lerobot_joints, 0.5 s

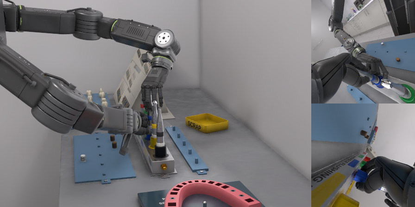R joints 54 36 -91 93 -37 -1 21, 543 9 56, 85 34 -41, -37 93 0, 22, tips 13 22 104, 20 58 106, 6 56 105, -8 33 53, -18 33 47. L joints 83 13 -97 54 127 -78 -93, 540 8 134, 0 -1 -100, 60 80 -1, 9, tips 13 -27 104, 19 -50 107, 3 -47 106, -10 -40 102, -23 -42 91. Torso joints 811. Base. Camera 329 -1433 514, 15 96 -25, 99 -16 -3
{"right_j1.pos": 54.4, "right_j2.pos": 36.1, "right_j3.pos": -90.8, "right_j4.pos": 93.3, "right_j5.pos": -36.6, "right_j6.pos": -1.2, "right_j7.pos": 21.0, "right_grip.pos": 28, "right_thumb_x.pos": 12.8, "right_thumb_y.pos": 22.1, "right_thumb_z.pos": 103.9, "right_index_x.pos": 20.3, "right_index_y.pos": 58.5, "right_index_z.pos": 105.6, "right_middle_x.pos": 5.5, "right_middle_y.pos": 55.8, "right_middle_z.pos": 105.3, "right_ring_x.pos": -8.0, "right_ring_y.pos": 33.4, "right_ring_z.pos": 53.0, "right_little_x.pos": -17.5, "right_little_y.pos": 32.9, "right_little_z.pos": 47.5, "left_j1.pos": 83.2, "left_j2.pos": 12.7, "left_j3.pos": -96.7, "left_j4.pos": 54.4, "left_j5.pos": 127.4, "left_j6.pos": -78.3, "left_j7.pos": -92.7, "left_grip.pos": 11, "left_thumb_x.pos": 12.5, "left_thumb_y.pos": -27.1, "left_thumb_z.pos": 104.2, "left_index_x.pos": 18.9, "left_index_y.pos": -49.8, "left_index_z.pos": 107.0, "left_middle_x.pos": 3.3, "left_middle_y.pos": -46.8, "left_middle_z.pos": 105.6, "left_ring_x.pos": -10.2, "left_ring_y.pos": -40.4, "left_ring_z.pos": 101.8, "left_little_x.pos": -23.4, "left_little_y.pos": -42.1, "left_little_z.pos": 91.3, "t1.pos": 810.5, "forward.pos": 0.0, "left.pos": 0.0, "turn_left.pos": 0.0}

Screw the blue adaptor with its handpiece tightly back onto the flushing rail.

{"right_j1.pos": 57.0, "right_j2.pos": 35.1, "right_j3.pos": -96.7, "right_j4.pos": 98.3, "right_j5.pos": -32.1, "right_j6.pos": -18.4, "right_j7.pos": 21.8, "right_grip.pos": 9, "right_thumb_x.pos": 14.8, "right_thumb_y.pos": 40.8, "right_thumb_z.pos": 97.6, "right_index_x.pos": 18.1, "right_index_y.pos": 45.0, "right_index_z.pos": 102.8, "right_middle_x.pos": 5.2, "right_middle_y.pos": 45.4, "right_middle_z.pos": 100.7, "right_ring_x.pos": -7.9, "right_ring_y.pos": 33.3, "right_ring_z.pos": 49.3, "right_little_x.pos": -17.6, "right_little_y.pos": 33.1, "right_little_z.pos": 43.8, "left_j1.pos": 91.5, "left_j2.pos": 25.7, "left_j3.pos": -109.3, "left_j4.pos": 82.6, "left_j5.pos": 118.5, "left_j6.pos": -41.0, "left_j7.pos": -42.1, "left_grip.pos": 25, "left_thumb_x.pos": 12.2, "left_thumb_y.pos": -19.9, "left_thumb_z.pos": 104.4, "left_index_x.pos": 18.0, "left_index_y.pos": -56.9, "left_index_z.pos": 106.3, "left_middle_x.pos": 3.5, "left_middle_y.pos": -54.7, "left_middle_z.pos": 104.9, "left_ring_x.pos": -10.2, "left_ring_y.pos": -48.8, "left_ring_z.pos": 101.7, "left_little_x.pos": -23.4, "left_little_y.pos": -48.6, "left_little_z.pos": 91.2, "t1.pos": 809.8, "forward.pos": 0.0, "left.pos": 0.0, "turn_left.pos": 0.0}
